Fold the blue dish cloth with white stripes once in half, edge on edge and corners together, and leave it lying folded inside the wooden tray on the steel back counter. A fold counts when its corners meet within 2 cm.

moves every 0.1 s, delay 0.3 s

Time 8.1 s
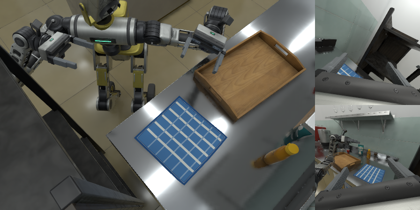C566 R439653365595507470473469409110e344708377 L534654356461507408410474536110e567717431

hold
R500498500 L500497500
R500491500e500491500 L500491500e500491500
R500483500e500482500 L500483500e500483500
R500476501e501477499 L500476500e500477499
R500474500e501475499 L500474500e501475499
R500476500e500476500 L500476500e500476500
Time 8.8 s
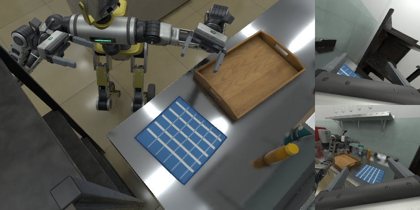C566 R439650365595507470473469409110e345706377 L534651356461507408410474536110e567715431

R500478500e500478500 L500478500e500478500
R500479500e500479500 L500479500e500479500
R500481500e499481501 L500482500e500482501
R500488500e498487502 L500488500e499487502
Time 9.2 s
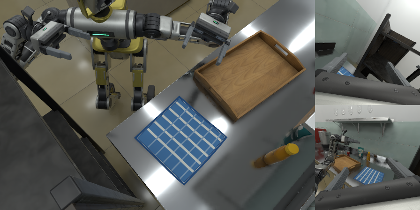C566 R439640365595507470473469409110e345696377 L534640356461507408410474536110e568705431

hold
hold
hold
R500498500
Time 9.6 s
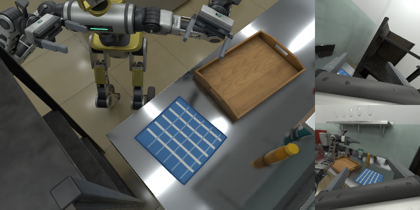C566 R439633365595507470473469409110e345688377 L534633356461507408410474536110e568697431

hold
hold
L500500499
L500501498501500501500
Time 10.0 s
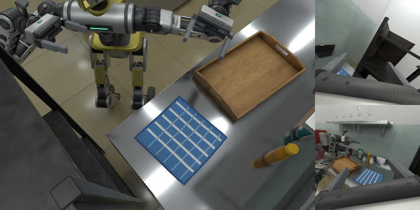C566 R439633365595507470473469409110e344688377 L534634356461507408410474536110e567697431

L501503496
L501505493502500501500
L502507491503499502500e499501495
L501508489504499503500e499502493
L501510488504499503500e499502494
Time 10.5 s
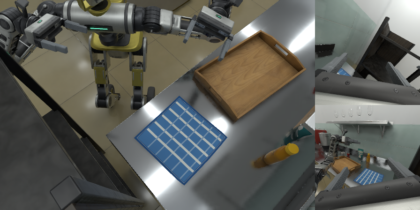C566 R439633365595507470473469409110e344687377 L534634355461508408411473536110e567697431

L501512485505499503500e499502494
R500500500 L501513484506499504500e499502493
L501515482506499504500e499502493
L500517481507498504500e499502492
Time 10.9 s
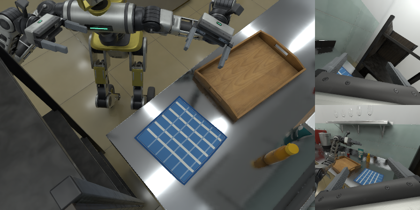C566 R439633365595507470473469409110e344688377 L535638350462512408411468533110e567698429

L499519480507498504500e499501493
L498520479507498504500e498502490
L497522478508498503500e498503489
L496523477509498503500e499499490
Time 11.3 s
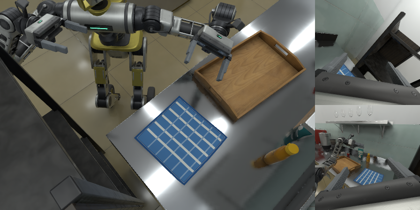C566 R439633365595507470473469409110e344688378 L535645342463518409413459527110e567698426

L495525477509498503500e499499491
L494527477509497503500e498501489
L493528477509497502500e497501487
L493529477510497501500e497500486
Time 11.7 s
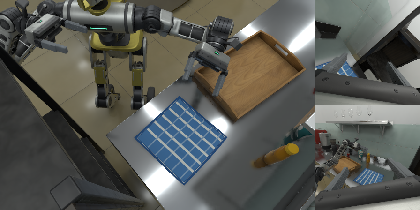C566 R439633365595507470473469409110e344687378 L534655332464527411414452519110e566699422

L492530478510497500500e498498488
L491532479510497500500e498499489
L491532480509496499500e497500488
L491532481509496499500e497498488
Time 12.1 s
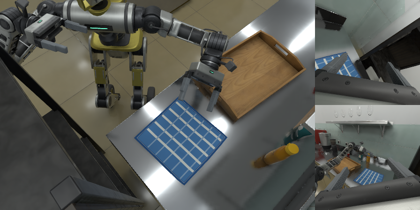C566 R439633365595507470473469409110e344687378 L531667322467539414415448509110e565699417

L491533483509496498500e497497488
L492533484509496497500e498497490
L493533486508496496500e497494488
L494532487508495495500e498494490
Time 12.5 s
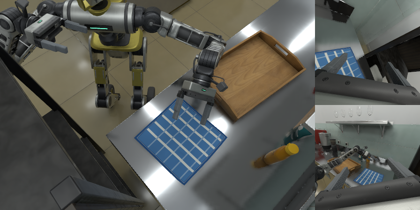C566 R439633365595507470473469409110e344687378 L527681314473551419414448497110e564698411

L496532489508495495500e497495489
L497531490507495495500e497495490
L499530491506495494500e498492491
L501528493506495493500e499492493
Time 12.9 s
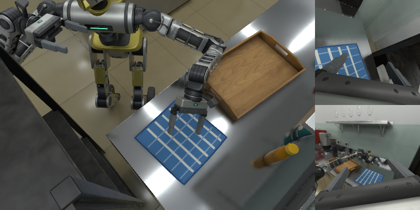C566 R439633365595507470473469409110e344687378 L524695308482562424412455485110e563696407

L503526494505496493500e498492492
L504525495505496493500e498493493
L506523496504495492500e498493493
L508521497503495492500e498494494
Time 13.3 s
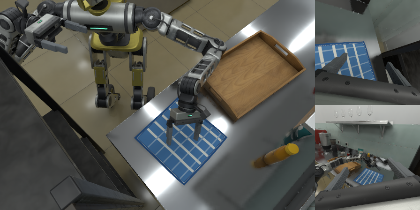C566 R439633365595507470473469409110e344688378 L524707304493570429410465474110e562693403

L509520498503496493500e498493494
L510518498503496493500e498493494
L510516499502496493500e499493496
L510514499502496493500e499492496
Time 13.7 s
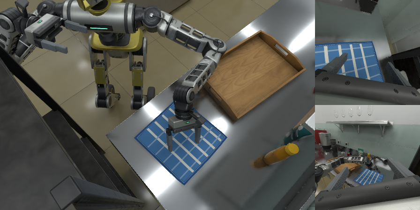C566 R439633365595507470473469409110e344687378 L527717302506574433409477466110e561690400

L511512500501496493500e499495497
L511511500501497494500e499494497
L510510501501498495500e500495499
L510507500501498495500e500496499
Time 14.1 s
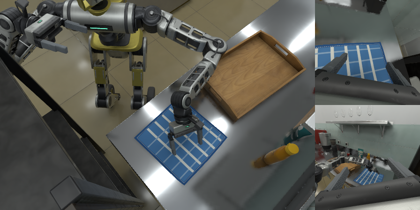C566 R439633365595507470473469409110e344687378 L532723302518575436409488460110e560687398

L509506501501497495500e500496499
L507505500500498496500e500496499
L506504500500499497500e499497498
L505503500500499498500e500499500
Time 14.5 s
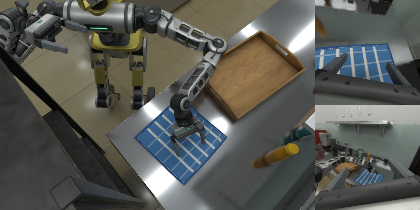C566 R439633365595507470473469409110e344688378 L536727302526574438410496457110e560685397

L503502501500499499500e500499500
hold
hold
L500508500498500498500
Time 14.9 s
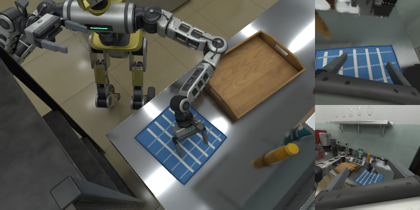C566 R439633365595507470473469409110e344687378 L538729302530573439411499455110e560684397

L500516500496500497500
L500518500496500498500
L500514500
L500510500
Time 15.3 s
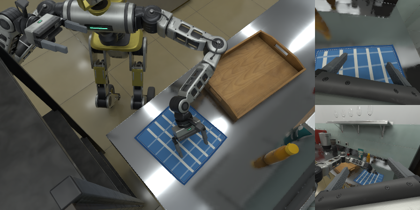C566 R439633365595507470473469409110e344687378 L539731302532571438411500455110e560684397

L500506500
L500503500
hold
hold
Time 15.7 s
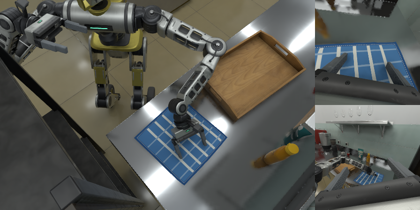C566 R439633365595507470473469409110e344687378 L539737302533569436411500455110e560687397

L500500500
L500502500
L500503500
L500504500
L500504500
hold
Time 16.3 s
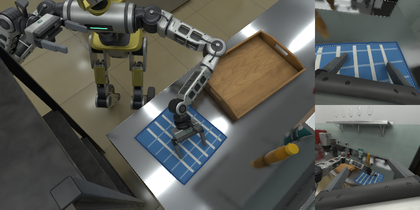C566 R439633365595507470473469409110e344687378 L539738302533569436411500455110e560687397

hold
hold
hold
L500503500
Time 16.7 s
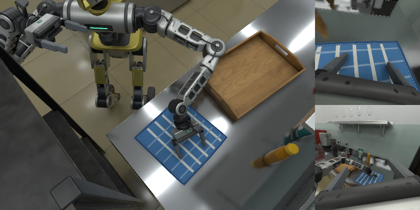C566 R439633365595507470473469409110e344687378 L539739302533569435411500455110e560687397

L500504500
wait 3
L499504496501501500500
L498504489501503500500
L497504480501506500500
L497504472501508500500
L495504467501510500500
L493504465500510500500
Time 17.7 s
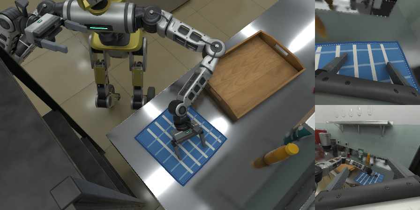C566 R439633365595507470473469409110e344687378 L538739300532569435410500456110e559688395

L492504466500510500500
L491504466500510499500
L490504466500510499500
L488504467499510500500
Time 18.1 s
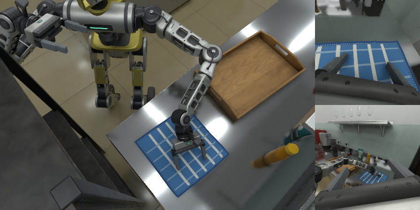C566 R439633365595507470473469409110e344687378 L536739287523569431405500468110e555689389

L487504468499509500500
L486504468500509499500
L485504468500510499500
L484504468499510500500
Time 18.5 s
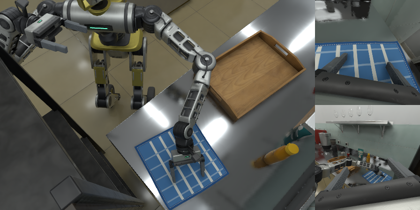C566 R439633365595507470473469409110e344687378 L532739273513568427402500482110e547690380

L485504472499509500500
L488505479500507499500
L492505487500504499500
hold
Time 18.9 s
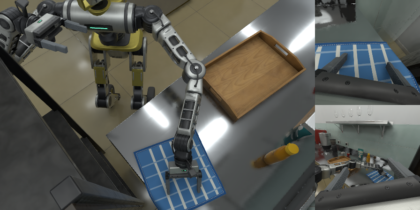C566 R439633365595507470473469409110e344687378 L526739260503567425400500496110e535692371

hold
hold
hold
hold
